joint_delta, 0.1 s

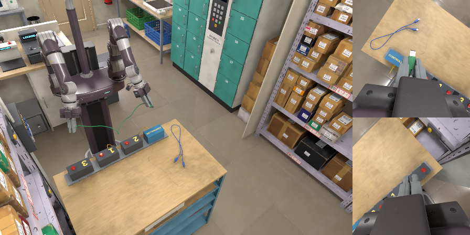R joints -3 3 18 112 -37 25 61, 479 -225 391, 44 -23 -87, -46 -89 0, 7. L joints -2 20 -13 130 -40 22 64, 477 229 389, 44 23 -87, 47 -88 0, 15. Torso joints 879. Base. Camera 1477 -242 1358, -59 40 -70, 52 85 5

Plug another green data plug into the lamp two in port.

R504492521521500456517493 L507506510504611496396485 B500500500
